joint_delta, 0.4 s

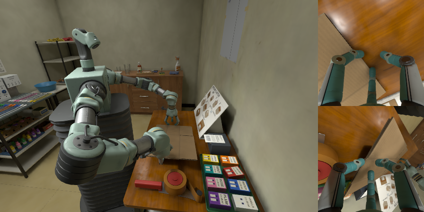R joints 47 91 -73 126 -95 48 126, 340 -328 108, 23 51 -83, 34 76 56, 29, tips 0 -26 148, 18 10 147, -18 10 147. L joints 71 14 -90 78 -144 103 100, 536 62 16, 5 10 -99, 40 91 11, 47, tips 0 33 147, 27 -11 146, -29 -12 146. Torso joints 349. Base. Camera 182 -881 662, 23 87 -44, 96 -27 -3

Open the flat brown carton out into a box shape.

R506493508506502504507489t500518494i500500500m500501500 L498496500503502501502512t500500499i503485501m499487501 B500500500
